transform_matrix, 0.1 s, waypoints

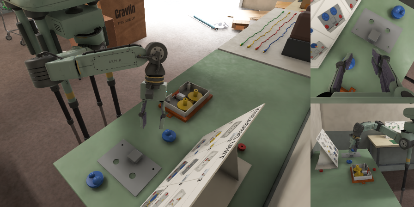R 716 -103 104, 21 -34 -92, -86 -51 0, 54. Base. Camera 1060 -445 622, -52 54 -66, 74 67 -3
matrix: 0.469 -0.859 0.206 0.716 -0.788 -0.512 -0.341 -0.103 0.398 -0.002 -0.917 0.104; gripper: 0.054
base: 0.000 0.000 0.000

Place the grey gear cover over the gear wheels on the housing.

matrix: 0.060 -0.998 0.024 0.722 -0.910 -0.065 -0.410 -0.186 0.411 0.003 -0.912 0.081
